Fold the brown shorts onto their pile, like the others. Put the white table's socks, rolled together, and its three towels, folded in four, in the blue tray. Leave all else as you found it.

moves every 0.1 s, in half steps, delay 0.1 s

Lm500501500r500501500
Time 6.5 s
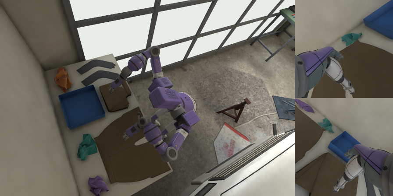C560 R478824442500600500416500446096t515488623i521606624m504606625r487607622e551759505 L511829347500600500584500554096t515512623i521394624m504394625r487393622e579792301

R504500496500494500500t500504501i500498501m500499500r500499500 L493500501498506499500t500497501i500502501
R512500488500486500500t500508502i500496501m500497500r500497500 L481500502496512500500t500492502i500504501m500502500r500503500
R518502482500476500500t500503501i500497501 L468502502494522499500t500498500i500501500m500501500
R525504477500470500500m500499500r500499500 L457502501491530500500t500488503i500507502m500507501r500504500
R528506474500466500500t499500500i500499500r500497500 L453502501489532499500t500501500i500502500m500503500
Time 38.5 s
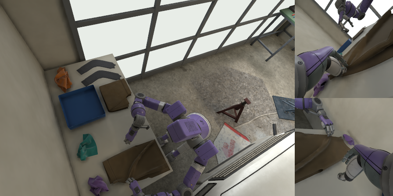C560 R515831336501600500445500417041t515519624i521575625m504575626r487575622e530820421 L517858261458584534541551424002t515460623i522443625m504443625r487443622e615832243

L502494496496498496500t500509500i499494500m500494500r500493500
L501490494495494493500t500501500i500497500m500498500r500496500
L501476489491490491500t500504500i501493500m500494500r500492500
L503466486488486488500t500502500i501497500m500497500r500497500e513464482
L500458487487482487500t500506500i500493500m500494500r500494500e514454480
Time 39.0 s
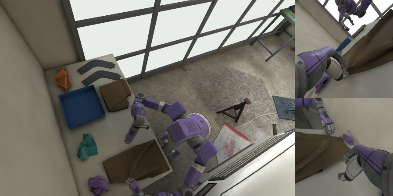C560 R515831336501600500445500417041t515519624i521575625m504575626r487575622e530820421 L517856259461587529546546424020t515471624i521436625m504436625r487435622e615829242

L495460491489478486500t500502500i500498500m500498500r500498500
L491462496492474485500t500506500i500494500m500495500r500495500
L490466497495472484500t500503500i500498500m500498500r500498500
L489468499495472484500t500505500i500495500m500495500r500495500
L486470502495470484500t500502500i500498500m500497500r500497500
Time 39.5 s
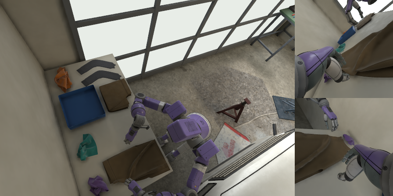C560 R515831336501600500445500417041t515519624i521575625m504575626r487575622e530820421 L516845256470594512568531434034t515478624i521428625m504429625r487428622e617816238

L482470505495470484500t500505500i500495500m500495500r500495500
L481472506496470485500t500502500i500498500m500498500r500498500
L486478506497476487500t501504500i500497500m500497500r500497500
L491486505497486492500
L495494502497494496500
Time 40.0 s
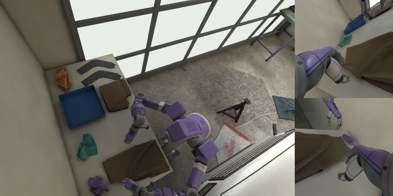C560 R515831336501600500445500417041t515519624i521575625m504575626r487575622e530820421 L513839257480598503585519450043t515482624i521424625m504424625r487423622e614808239

hold
hold
L500500500
R499500497 L497500501501498498500
R485500486500504500500 L489502504501494498500e491488505
R468502471499508502500 L479502505502486496500t500499500m500501500
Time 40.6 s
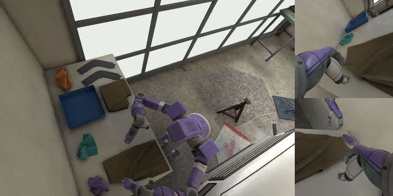C560 R515831335501600500445500417041t515519624i521575625m504575626r487575622e530820421 L512838257482598502587517453047t515484624i521423625m504422625r487422622e613807239

R451506454497510501500 L471504510504480496500
R442508445498512499500 L462504513505474494500m501500500r500501500
R436512439498514499500 L460508514504472493500i500501500m500501500
R437516442497514501500e485502444 L461510512504472493500t500499500
R437518442496514500500e489502445 L461514512504470493500t500495500i500502500
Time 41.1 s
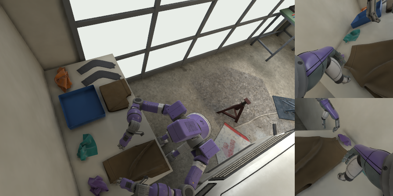C560 R501834322502600499436500423041t515519624i521575625m504575626r487575622e525822405 L503840260487599502595513473045t515483624i521423625m504423625r487423622e604803245

R437522442496514500500e492504445 L461516512504470493500t500499500r500501500
R440526441497514501500 L462518510503470495500t500496499i500502500m500502500
R441528444497514501500 L462520508503470495500t499500500i500499500m501500500r500501500
R441530444497514501500 L462518508504470493500t499501500i500500501m500501500
R442532447496514503500 L463520511505470494500
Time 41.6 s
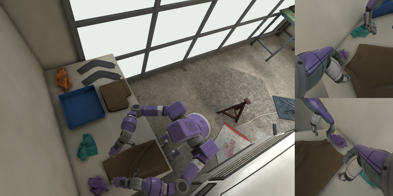C560 R487839309503600497428499430041t515519624i521575625m504575626r487575622e523823392 L494844262492600503600508497039t515480624i521425625m504425625r487424622e596802252

R442536447496514503500 L463524511504472496500t500501500i500501500
R445542448496512500500 L467530508504474497500
R456554458496510500500 L473538505503476499500m500499500
R468562471496510503500 L482546505503478499500
R480558486 L489546504503486499500
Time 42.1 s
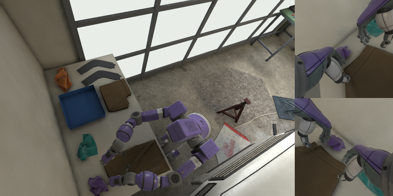C560 R473849295503600494421498438041t515519624i521575625m504575626r487575622e524824377 L486851265496600506598503522041t515481624i521425625m504425625r487424622e587804264

R492542494 L496536500500494500500
R498522499 L500522500
hold
hold
hold
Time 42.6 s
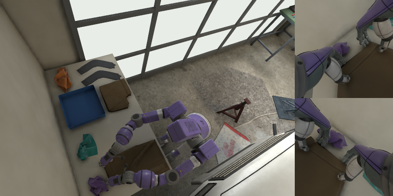C560 R470858293501600493420497441041t515519624i521575625m504575626r487575622e526828375 L485859265496600506596502528041t515481624i521425625m504424625r487424622e585808266

R500502500 L500502500
R500504500 L500504500
R500506500 L500506500
R500508500 L499508502
R500510500 L499508502
R500510500 L500508500
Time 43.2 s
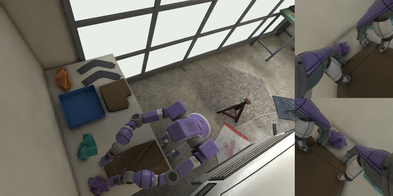C560 R470860293501600493420497441041t515519624i521575625m504575626r487575622e526829375 L485860265496600506596502528041t515481624i521425625m504424625r487424622e585809266

R501508498 L500508500
R501508498t500499500 L500510500
R501510498 L499510502
Rt501499500
Lt501501501m500501500
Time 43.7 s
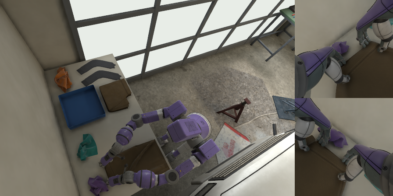C560 R470861293501600493420496441041t514519624i521575625m504575626r487575622e526829375 L485861265496600506596503528041t514481624i521425625m504424625r487424622e585809266

R500510500 L498510499
hold
Rt502498501
hold
Lt501501500
hold
R498510499501502498500t502498500 L500510500501500498500
R498512499503502495500t503497500 L497510501501500494500m500500501
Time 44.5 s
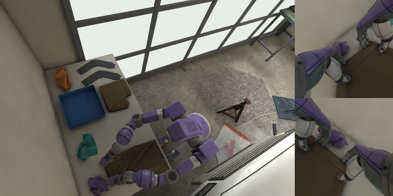C560 R470861293501600493420497441040t514519624i521575625m504575626r487575622e526829375 L485861265496600506596502528041t515481624i521425625m504425625r487424622e585809267

R500510500504500493500t501503500i500498500m500499500r500495500 L497510501502500492500t501497500i500502500m500501500r500505500
Rt501510499i500495499m500497499r500494500 L499510502t501489498i500507499m500503499r500507500
R502508501t502520496i500489498m500494498 L502510501t502477495i500513498m500506499
R502508501t503531490i499483496m501490497r500497500 L504510500t503467489i499518495m500510498r500503500
R499508502t503531488i499483495m501490497r500497500 Lt503471489i499517495m500510498r500504500
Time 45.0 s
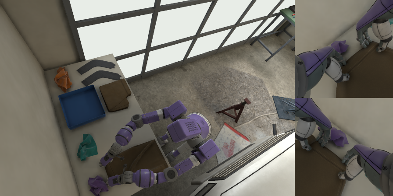C560 R471861293505600495419501441022t516531622i521567624m504570624r487570622e526829373 L485861266500600507596498528019t516466622i521435624m504429624r487430622e583810269

R501508503t502517494i500488497m500492499r500495500 L502508501t501486495i500510498m500509499r500505500
Rt500507498i500492498r500494500 L504506500t500495499i500507499r500506500
R502508505t500501501i500494500m500497501r500494500 L504508500t500500501i500505499m500503500r500505499
Rt499499502i500495500r500495500 L504510500t499502502i500504500m500502501r500505499
R503510504t499497502i500497500r500496499 L504510500t499505503i500502500m500501501
